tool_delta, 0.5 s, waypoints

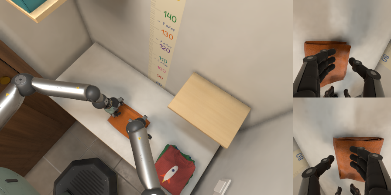R -28 1090 244, 10 95 30, -60 30 -74, 40, tips 0 -30 145, 23 28 147, 0 28 146, -23 28 146. L -159 1090 347, 27 95 16, 58 -30 76, 34, tips 0 26 145, 23 -25 147, 0 -25 147, -23 -25 147. Base. Camera 1176, 1 94 35, 100 -1 0

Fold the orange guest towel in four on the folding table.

R492537479515500499513t500493500i500506500m500507500r500507500 L490462479484500501513t500507500i500493500m500493500r500493500 B500500500
